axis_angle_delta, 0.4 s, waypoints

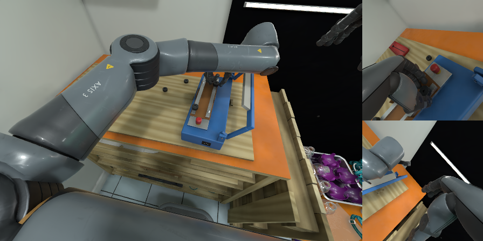R 522 -303 320, 0 0 -100, 97 26 0, 96, tips 17 -13 122, 29 106 123, 6 107 125, -18 107 121. L 632 -38 112, 0 0 -100, -37 -93 0, 27, tips 17 -25 123, 26 -69 124, 6 -68 125, -13 -40 67. Base. Camera 123 15 481, 59 12 -80, 19 -98 0

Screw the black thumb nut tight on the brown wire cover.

right position: 0.0 -0.1 0.0; thumb: 0.0 0.0 0.0; index: 0.0 0.0 0.0; middle: 0.0 0.0 0.0; ring: 0.0 0.0 0.0
left position: -0.1 -0.1 0.0; rotation: 0.43 0.32 -0.85 0.1; gripper: 1.6; thumb: 0.0 -0.5 0.0; index: 0.0 0.4 0.0; middle: 0.0 0.7 0.0; ring: 0.0 0.0 -0.1
